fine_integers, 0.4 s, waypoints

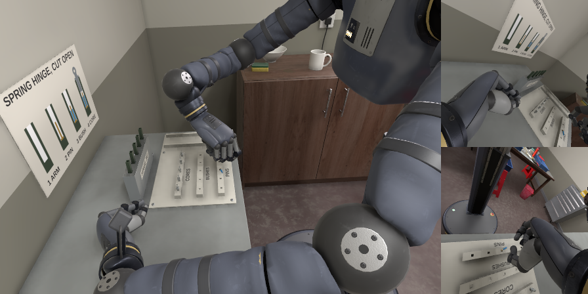R 407 -18 57, -1 -1 -100, -82 58 0, 5, tips 17 33 107, 18 62 108, 6 43 74, -10 40 66, -22 39 59. L 592 139 68, -37 -86 -34, -92 40 0, 0, tips 13 -40 123, 21 -49 125, 4 -49 125, -12 -51 122, -28 -53 110. Base. Camera 436 547 499, -4 -81 -58, -100 7 -3
40750,-1784,5664,14383,-27844,44,480,1742,3281,10664,1777,6210,10810,650,4313,7407,-965,4007,6589,-2163,3910,5907,59239,13922,6808,10989,-16721,7683,0,1349,-3972,12303,2123,-4870,12505,381,-4920,12463,-1230,-5085,12176,-2763,-5306,10959,0,0,0

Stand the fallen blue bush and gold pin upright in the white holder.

40684,-1747,4874,19827,-23384,821,481,1743,3262,10668,1748,6198,10797,647,4311,7341,-974,4004,6579,-2147,3910,5911,59232,13942,6810,10986,-16718,7685,0,1432,-4217,12276,2146,-5107,12485,390,-4933,12393,-1229,-5117,12171,-2747,-5354,10959,14,-1,-2
